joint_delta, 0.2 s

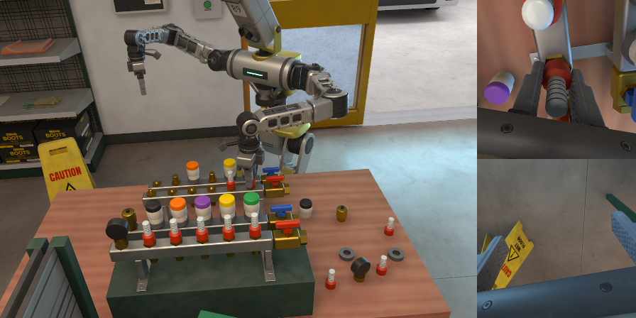R joints 17 104 1 109 -71 102 -121, 320 -440 1099, 0 0 -100, 65 76 0, 110. L joints 99 43 -99 82 -83 88 -35, 517 248 985, 0 0 -100, -96 -29 0, 27. Torso joints 414. Base. Camera 1384 872 1759, -67 -51 -54, -58 81 -5

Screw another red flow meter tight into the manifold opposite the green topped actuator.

R502499498500499500500500 L491499515499493508231473 B500500500
